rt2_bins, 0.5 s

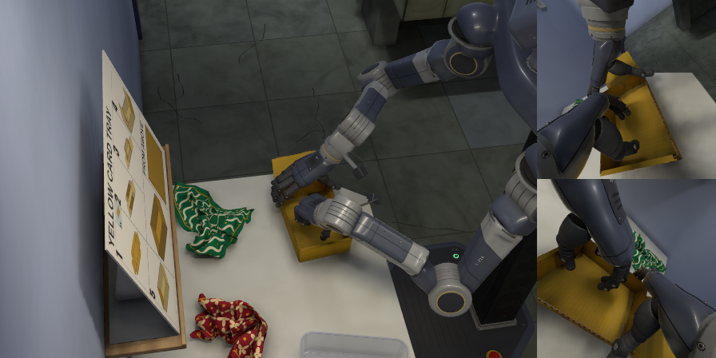R 482 -71 38, 0 0 -100, 99 16 0, 96, tips 15 -34 109, 21 127 109, 4 128 110, -12 128 106, -30 123 86. L 477 24 45, -1 -1 -100, -29 96 -1, 48, tips 15 -16 124, 24 -79 125, 6 -79 125, -10 -41 62, -21 -39 57. Base. Camera 765 977 1484, -11 -61 -79, -99 16 1

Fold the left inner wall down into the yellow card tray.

0 128 128 128 128 128 128 0 128 128 128 128 128 128 128 128 128 128 128 128 128 128 128 128 128 100 128 128 128 124 128 129 128 128 128 128 128 128 128 128 128 129 128 129 129 128 128 128
